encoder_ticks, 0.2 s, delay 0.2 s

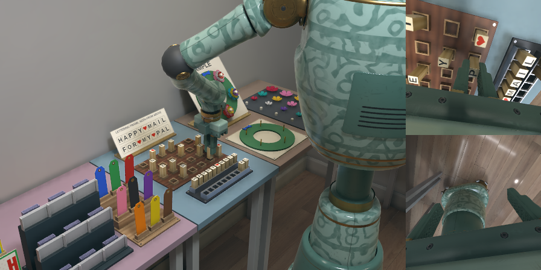R joints 9 -3 -12 85 37 -114 49, 379 -161 85, 0 0 -100, 0 -100 0, 110. L joints 0 60 -42 91 68 -63 7, 256 430 48, 0 0 -100, -58 -81 0, 15. Torso joints 537. Base. Camera -1210 314 924, 87 8 -49, 10 -99 1
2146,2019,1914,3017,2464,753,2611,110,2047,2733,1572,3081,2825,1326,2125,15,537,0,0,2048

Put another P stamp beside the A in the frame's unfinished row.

2145,2019,1914,3017,2464,753,2611,110,1989,2822,1590,3265,2813,1283,2269,0,537,0,0,2048
